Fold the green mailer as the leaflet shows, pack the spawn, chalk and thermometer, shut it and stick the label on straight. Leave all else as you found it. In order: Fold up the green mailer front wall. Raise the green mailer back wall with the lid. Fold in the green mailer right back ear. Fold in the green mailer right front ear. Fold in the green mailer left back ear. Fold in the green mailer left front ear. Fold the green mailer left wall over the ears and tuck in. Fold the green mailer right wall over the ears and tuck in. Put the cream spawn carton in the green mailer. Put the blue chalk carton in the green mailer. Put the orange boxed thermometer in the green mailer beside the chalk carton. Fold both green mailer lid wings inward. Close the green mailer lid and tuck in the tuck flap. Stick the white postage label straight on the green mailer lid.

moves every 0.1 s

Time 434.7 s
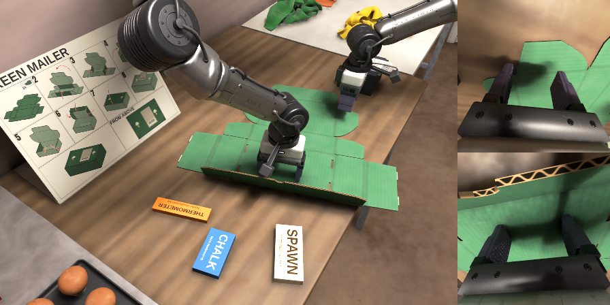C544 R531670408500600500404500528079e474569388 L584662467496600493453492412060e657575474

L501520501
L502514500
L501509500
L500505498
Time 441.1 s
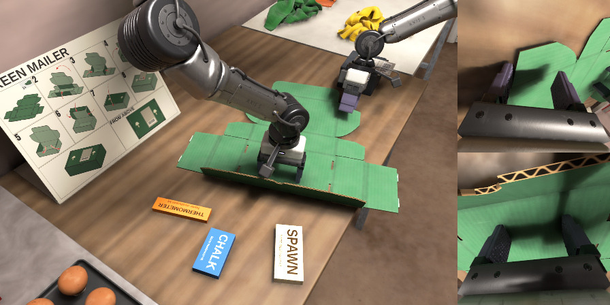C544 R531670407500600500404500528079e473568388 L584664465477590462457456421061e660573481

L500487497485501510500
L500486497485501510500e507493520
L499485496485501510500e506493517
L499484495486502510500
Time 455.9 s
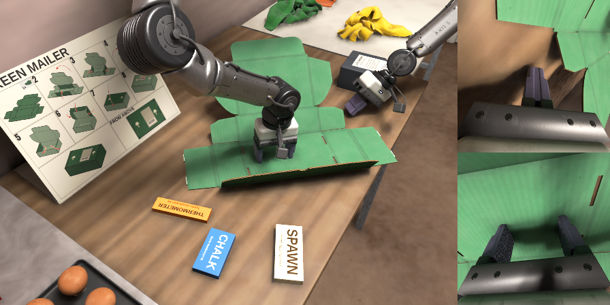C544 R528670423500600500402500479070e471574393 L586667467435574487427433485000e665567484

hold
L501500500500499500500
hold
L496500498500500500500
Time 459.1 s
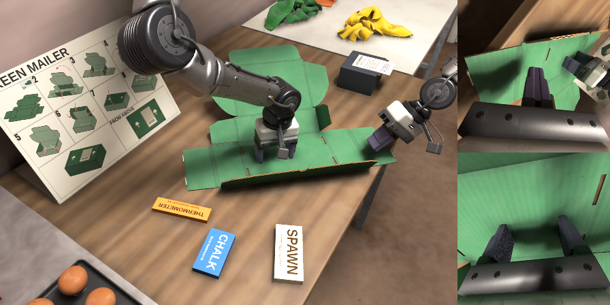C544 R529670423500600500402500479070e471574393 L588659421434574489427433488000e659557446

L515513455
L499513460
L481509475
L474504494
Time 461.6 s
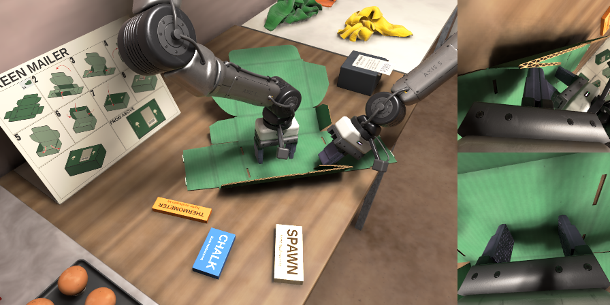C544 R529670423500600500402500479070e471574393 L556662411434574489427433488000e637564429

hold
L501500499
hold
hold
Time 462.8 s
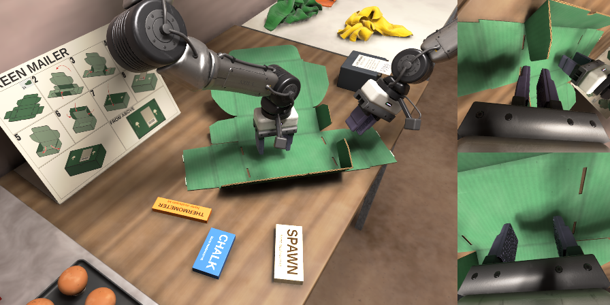C544 R527661423501600500402500482053e468571390 L574645423449586491416448486019e649543425

R493475502501502499460 L488483508504501482540e475481472
R488477501501502497460 L484485508504501482540e469486472
R472482498501501491461 L473491506503500479537e454498470
R453488497503501485500 L460498506504500478500e444512474
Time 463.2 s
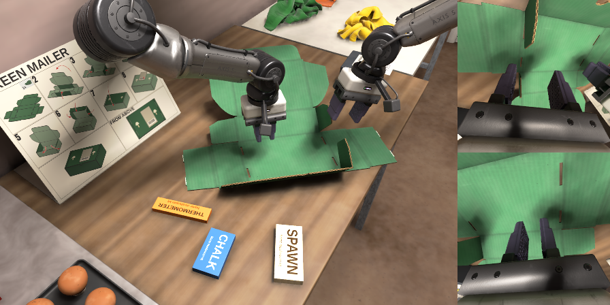C544 R519652423511599501402511484017e456565388 L565640426477597496404476484055e635538413

R442494497504500482500 L452505506504500479500e443525484
R443498496503500480500 L457514505503500482500e451538498
R445499497503500480500 L473530504502500488500e473550516
R444500499504500480500 L488545502501500494500e493555530
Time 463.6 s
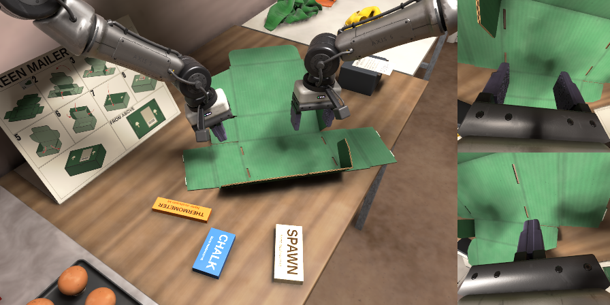C544 R493650421539592506409539485000e423552399 L549649428499600500401499484070e616554412

R449504503504500480500 L498551500e502554538
R457509512503500482500 L501547500e501543534
R475516525502500486500 L502536501e500529526
R492522534501500491500 L502524500e501520520
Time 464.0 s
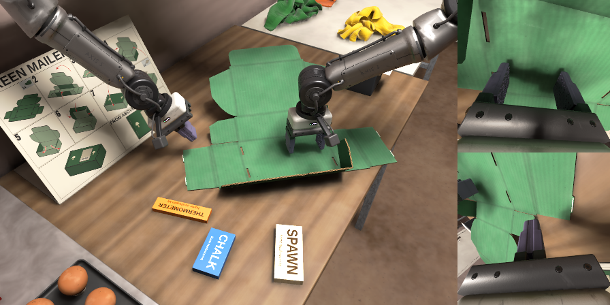C544 R477655429559580510421560487000e406549416 L548667428500600500401500484070e615572425

R502525538501500494500 L503516499e500513513
R505526539501500495500 L502513499
R504522535501501496500 L500508499
R502518528501501497500
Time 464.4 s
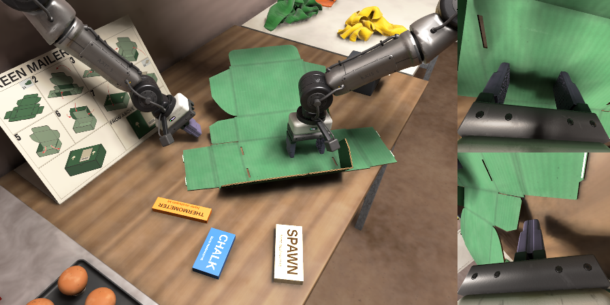C544 R479666445565575511426566488000e405561433 L549670428500600500401500484069e615576429

R500510516500500498500
hold
R499500500
hold
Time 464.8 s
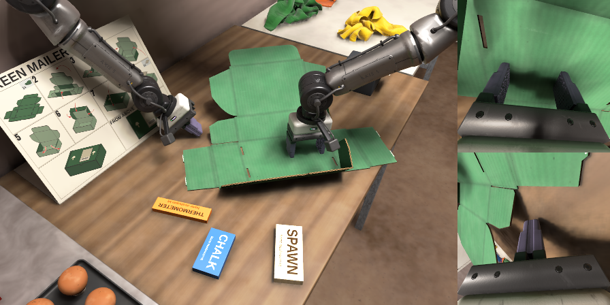C544 R480667447566574511427567488000e406564438 L549670428500600500401500484069e615576429

R501500500
R513500501
R526500501
R527499495
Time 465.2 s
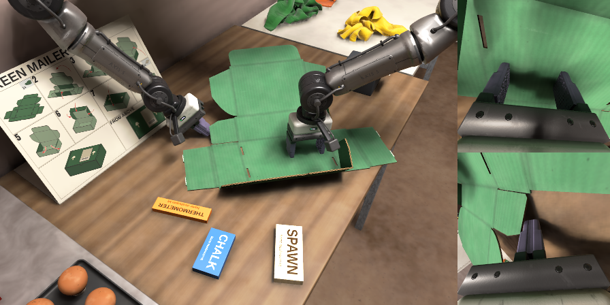C544 R487668448566575511426567488000e408567436 L549670428500600500401500484069e615576429

R519496488
R515490481
R519485476
R522483478
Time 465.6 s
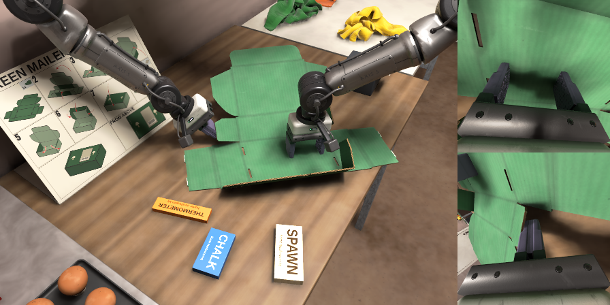C544 R491663440566575510426567488000e410565428 L549670428500600500401500484070e615576429

R525482483
R528485489
R530488494
R532493500
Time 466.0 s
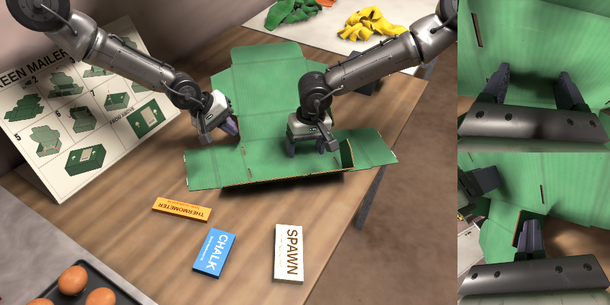C544 R505657435566575511426567488000e416565419 L549670428500600500401500484070e615576429

R532499504
R528506508
R521511511
R515512512
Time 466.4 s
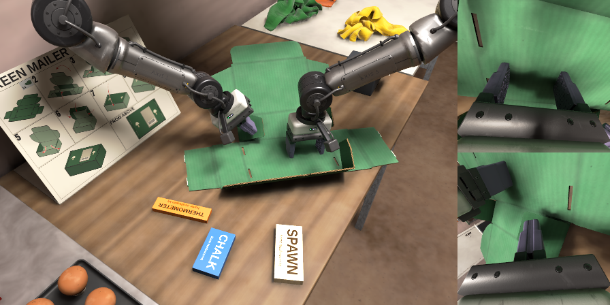C544 R517660439566575511426567488000e424573418 L549670428500600500401500484070e615576429

R510511511
R505507507
R500502502
R492492493
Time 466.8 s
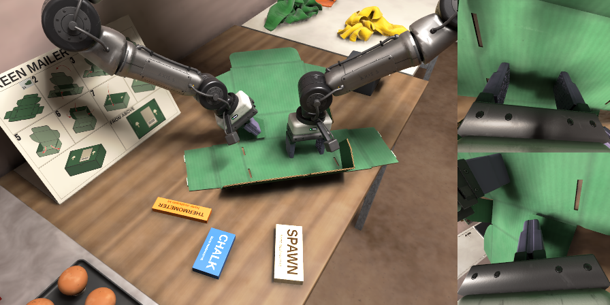C544 R518661441566574511427567488000e426576421 L549670428500600500401500484070e615576429

R483483485
R475484474
R471489467
R468496460
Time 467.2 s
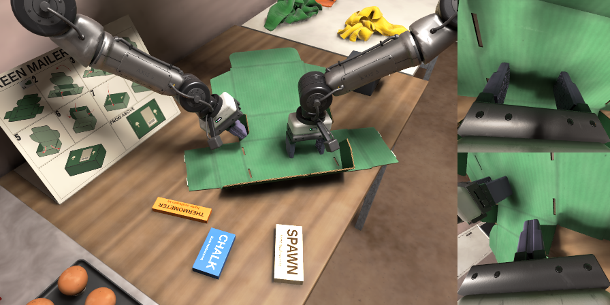C544 R509656431566575511426567488000e420566414 L549670428500600500401500484070e615576429

R467503457
R467506453
R468507451
R472508449
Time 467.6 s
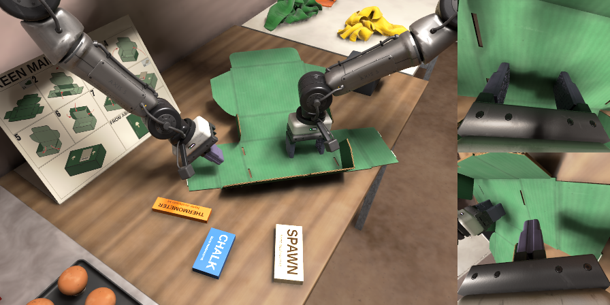C544 R493658408566574511427567488000e419555404 L549670428500600500401500484070e615576429

R478509449
R492512451
R506514456
R521511473
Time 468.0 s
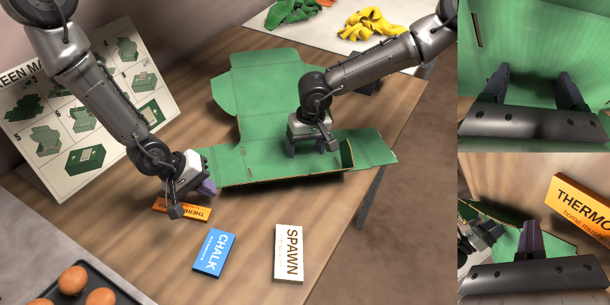C544 R492663387566574511427567488000e428554395 L549670428500600500401500484070e615576429

R528506492
R521501510
R513497522
R511497533
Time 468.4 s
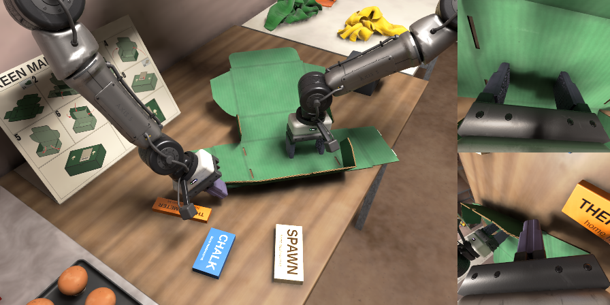C544 R497662389565575510426566488000e431555394 L549670427500600500401500484069e616576429

R512498540
R517498539
R514492530
R520492525
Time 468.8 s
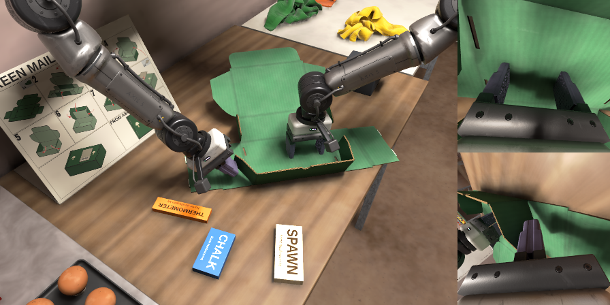C544 R504660404566575511426567488000e428558398 L549670427500600500401500484069e615576429

R525494521
R530498514
R531501507
R528504499
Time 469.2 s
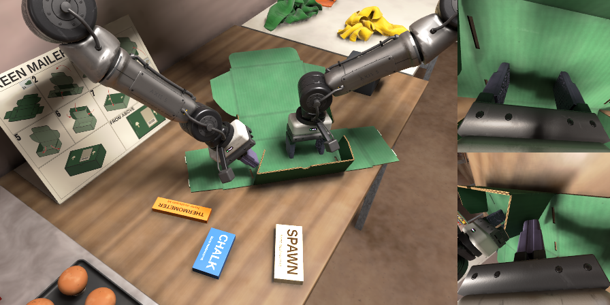C544 R517659409566575511426567488000e433562398 L549670427500600500401500484069e615576428

R523506494499500500500
R518506492
R514506492
R508504494
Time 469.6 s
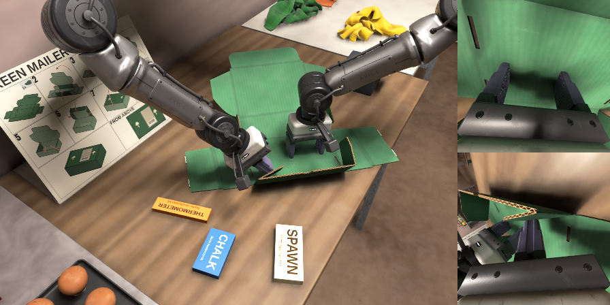C544 R524662406566575510426567487000e441565396 L549670427500600500401500484069e615576428

hold
hold
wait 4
R499501501
hold
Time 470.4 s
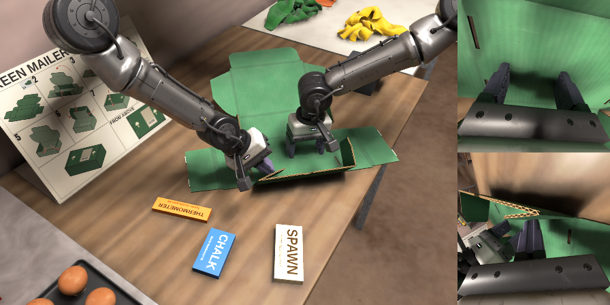C544 R524662405566575510426567487000e441565395 L549670427500600500401500484069e615576428

hold
hold
R488494507
R476487513501500500500
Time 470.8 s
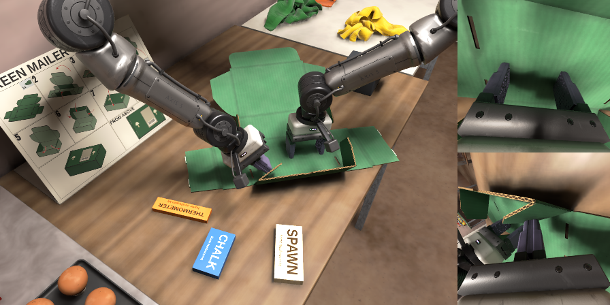C544 R523661406566575510426567487000e439565396 L549670427500600500401500484069e615576429

R465482512
R462479507501500502540
R462476504503506507540
R468474503506513512540
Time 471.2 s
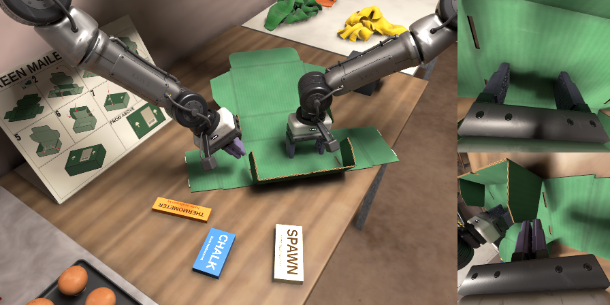C544 R505650410561579509421561495007e425554398 L549670427500600500401500484069e615576429

R481475507510522517540e484479500
R494477511513529521540e492492502
R502482515514533521540e499504503
R504487516513535520540
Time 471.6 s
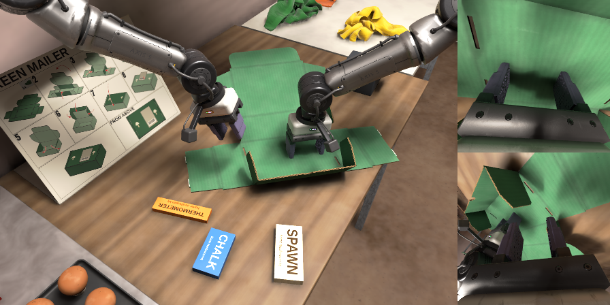C544 R502641415537593503415533542043e421549398 L549670427500600500401500484069e615576429

R505494516510537518540
R506499515507539516540
R507502516505540515537
R506504516505539515500
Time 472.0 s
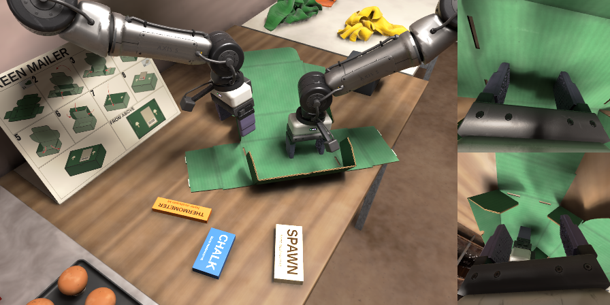C544 R505641421514599498450508586079e426560402 L549670427500600500401500484069e615576428

R506504515504536513500e520525507
R505503512503531511500
R503502507502518507500
R500501503501506503500
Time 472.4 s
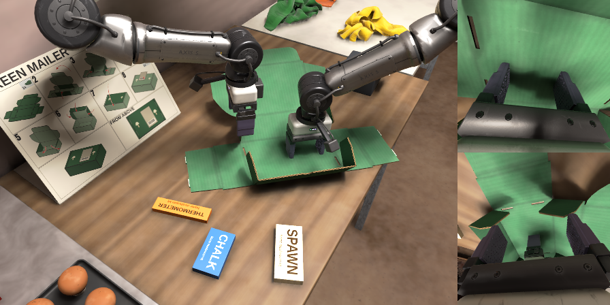C544 R507642426500600500483500599094e432569405 L549670427500600500401500484069e615576429

hold
R500500501
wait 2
R500507508494499499500
R501513515488498498500
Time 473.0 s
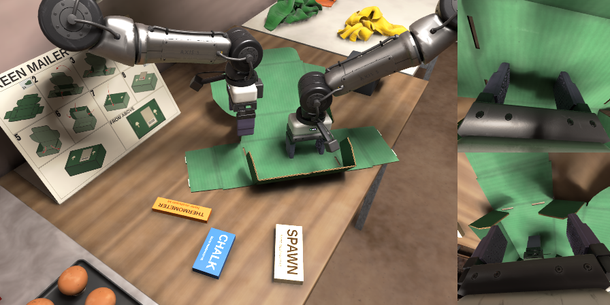C544 R507644428501600494483506598094e433571406 L549670427500600500401500484069e615576429

R501513514491499498500
R500510505
R500508500
R500506499
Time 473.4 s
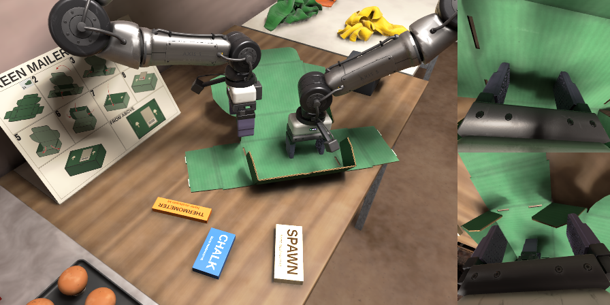C544 R508648430502599489483512598094e434574410 L549670427500600500401500484069e615576429

R501503493501500500500
R502501487502500500500
R503501482
R503502483499500500500
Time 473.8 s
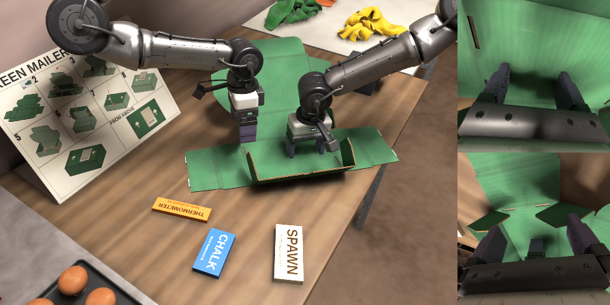C544 R508648425502600491482509598094e434573408 L549670427500600500401500484069e615576429

R502503483497500500500
R502504483496500500500
R502504483494500499500
R502505485495500499500
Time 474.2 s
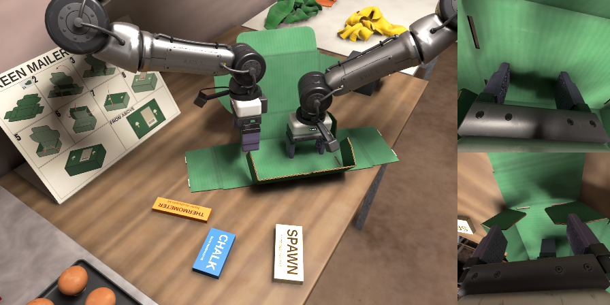C544 R510649417503599485483515597093e435572406 L549670427500600500401500484069e615576429

R501507492502500501500e505498493
R500508498508500502487
R499508501507500501500
R499507503502500500475
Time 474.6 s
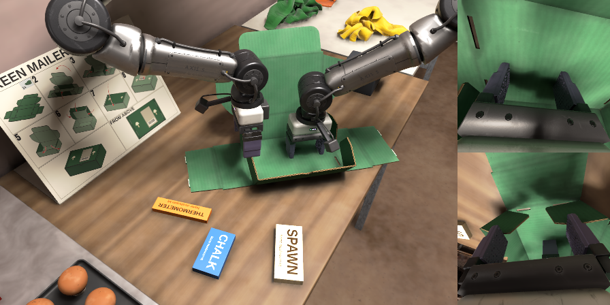C544 R510650415502600493482507598093e437571403 L549670427500600500401500484069e615576429

R499508504
R500507504500500500474
R500507503
R500507503501500500480 L502504501500500500473
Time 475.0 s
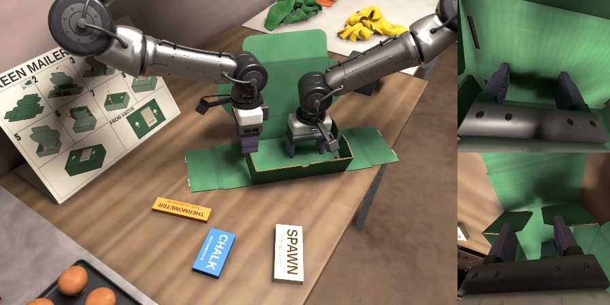C544 R510652417502600492482508598053e437572404 L549670427500600500401500484069e615576428

R500506503 L502491501
R500505503502500501486 L503473501
R501505503503500501500 L504456499500499500500
R501505502504500501488 L507450499
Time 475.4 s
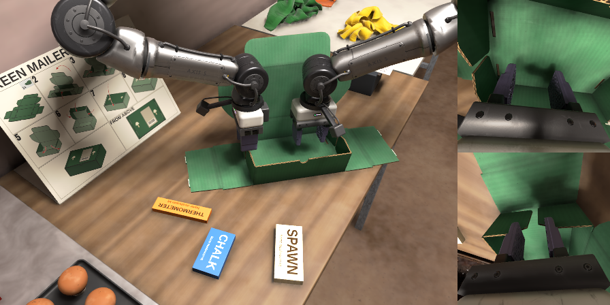C544 R511654418501600496482504598030e438573404 L550656427500600500401500483048e620571426

R500505502505500501500 L522462501500499500500
R501504502506500501500 L538480503
R501504502 L545498504
L539512504
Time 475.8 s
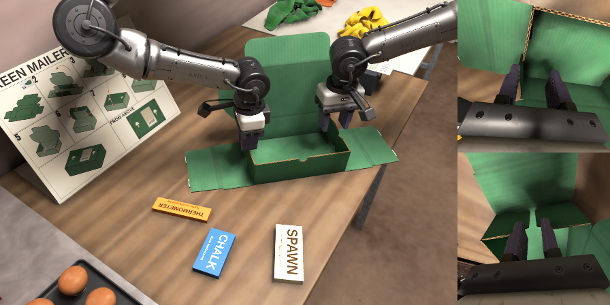C544 R511654418500600502482498598024e439572404 L566649428500600500402500482042e635562426

L521526503
L506535501
L497533500
L496526500
